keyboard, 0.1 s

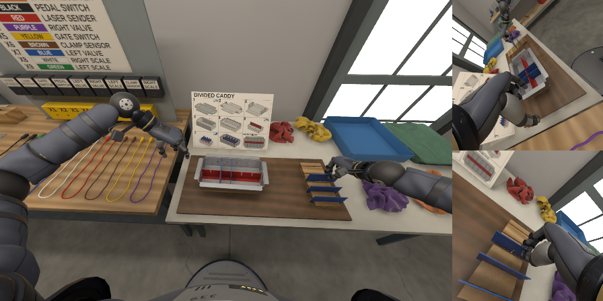R 437 541 355, 1 100 7, 3 -7 100, 0, tips 15 39 124, 24 51 125, 6 51 125, -10 40 61, -20 39 55. L -187 427 366, 0 100 0, -100 0 7, 47, tips 15 -4 124, 15 -89 125, 7 -44 75, -10 -40 66, -21 -39 60. Base. Camera 1392, 0 74 68, 100 0 0

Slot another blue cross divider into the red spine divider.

R> a9 r14 w1 q2 little -1 0 -1
